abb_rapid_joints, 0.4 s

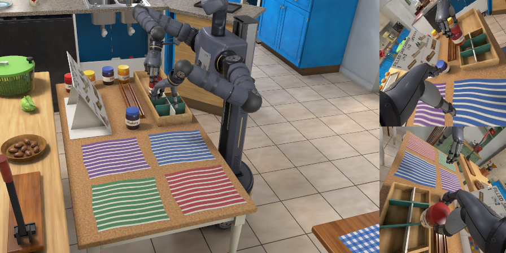R joints 114 30 -94 123 87 -56 43, 397 31 187, 0 0 -100, 55 84 0, 58, tips 15 11 124, 24 84 125, 6 84 125, -10 43 56, -22 42 50. L joints 81 75 -57 104 117 -85 -37, 450 320 213, 0 0 -100, -35 94 0, 96, tips 15 12 123, 21 -106 124, 4 -106 125, -13 -107 122, -28 -104 102. Torso joints 582. Base. Camera 1034 1752 1035, -37 -77 -52, -91 41 5
T_ROB_R: MoveAbsJ [113.6,30.4,-94.3,123.4,86.8,-56.1,42.9], vmax, fine, tool0;
T_ROB_R: g_MoveTo 58.0;
T_ROB_R: Set_thumb [14.7,10.9,124.4];
T_ROB_R: Set_index [24.0,84.0,125.5];
T_ROB_R: Set_middle [6.1,83.7,125.0];
T_ROB_R: Set_ring [-10.0,43.4,55.5];
T_ROB_R: Set_little [-22.1,42.0,50.5];
T_ROB_L: MoveAbsJ [81.5,75.2,-57.1,103.5,117.2,-85.4,-37.0], vmax, fine, tool0;
T_ROB_L: g_MoveTo 96.0;
T_ROB_L: Set_thumb [15.1,12.0,123.1];
T_ROB_L: Set_index [21.1,-105.7,124.2];
T_ROB_L: Set_middle [4.0,-106.2,125.3];
T_ROB_L: Set_ring [-12.5,-106.9,121.6];
T_ROB_L: Set_little [-28.2,-104.4,102.2];
Set_torso [582.0];
Set_base [0.0,0.0,0.0];

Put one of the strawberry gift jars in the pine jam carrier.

T_ROB_R: MoveAbsJ [116.6,15.9,-92.3,123.6,82.2,-58.0,60.1], vmax, fine, tool0;
T_ROB_R: g_MoveTo 43.2;
T_ROB_R: Set_thumb [16.5,34.7,120.5];
T_ROB_R: Set_index [22.7,70.4,124.4];
T_ROB_R: Set_middle [6.0,72.1,123.2];
T_ROB_R: Set_ring [-10.2,43.7,55.4];
T_ROB_R: Set_little [-21.7,42.0,50.4];
T_ROB_L: MoveAbsJ [81.4,75.4,-57.1,103.7,117.2,-85.2,-37.1], vmax, fine, tool0;
T_ROB_L: Set_thumb [15.0,12.0,123.1];
Set_torso [583.1];
